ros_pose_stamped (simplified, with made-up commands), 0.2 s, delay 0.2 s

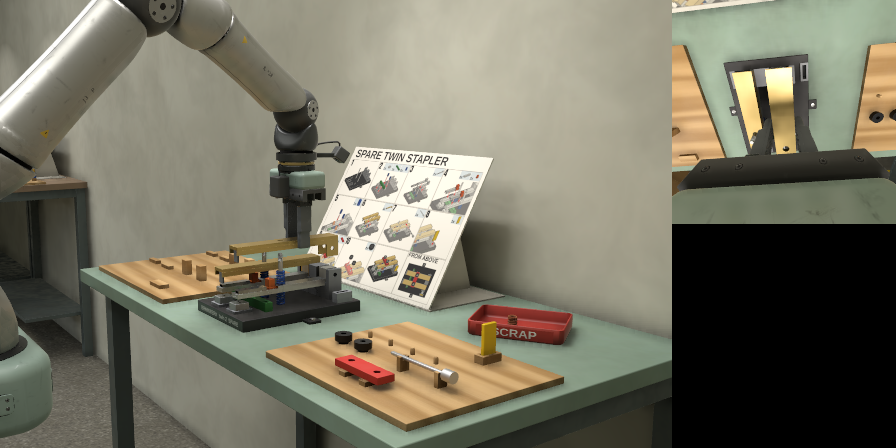R 601 83 130, 1 0 -100, -1 -100 0, 29. Base. Camera -118 -1070 373, 56 81 -16, 82 -57 0
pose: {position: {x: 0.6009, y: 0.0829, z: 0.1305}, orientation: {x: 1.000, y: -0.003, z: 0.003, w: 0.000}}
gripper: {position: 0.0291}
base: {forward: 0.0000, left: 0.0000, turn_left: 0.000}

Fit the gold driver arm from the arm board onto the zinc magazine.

pose: {position: {x: 0.6004, y: 0.0834, z: 0.1227}, orientation: {x: 1.000, y: -0.003, z: 0.002, w: 0.000}}
gripper: {position: 0.0000}
